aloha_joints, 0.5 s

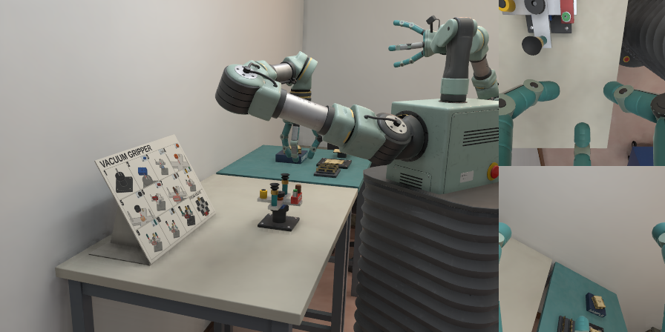R joints 88 59 -18 130 -124 90 -84, 424 -217 561, 82 57 -7, 58 -81 12, 142, tips 0 -82 147, 71 41 147, -71 41 147. L joints 130 63 -101 136 -98 116 -76, 300 275 255, 0 0 -100, -34 -94 0, 51, tips 0 33 146, 29 -17 146, -29 -16 146. Torso joints 363. Base. Camera -740 1062 538, 83 -50 -24, -51 -86 1
[2.277, 1.107, -1.769, 2.380, -1.716, 2.024, -1.329, 0.36, 0.000, 0.033, 0.146, 0.029, -0.017, 0.146, -0.029, -0.016, 0.146, 1.538, 1.024, -0.318, 2.273, -2.166, 1.572, -1.472, 1.00, 0.000, -0.082, 0.147, 0.071, 0.041, 0.147, -0.071, 0.041, 0.147, 0.363, 0.000, 0.000, 0.000]

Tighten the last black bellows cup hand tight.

done
